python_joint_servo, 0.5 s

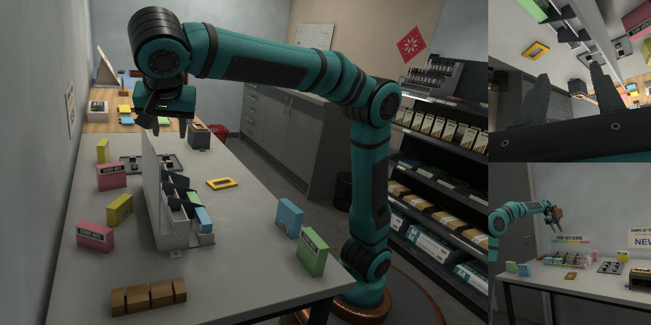R joints -11 15 70 -34 109 109, 760 22 248, -15 -57 -81, 97 -25 0, 46. Base. Camera 832 675 453, -34 -86 -38, -94 32 11
arm.servo_j([-0.201, 0.267, 1.218, -0.591, 1.898, 1.898])
arm.gripper.move(0.046)
base.move(0.000, 0.000, 0.000)

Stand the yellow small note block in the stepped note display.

arm.servo_j([-0.056, 0.450, 0.983, -0.332, 1.894, 2.055])
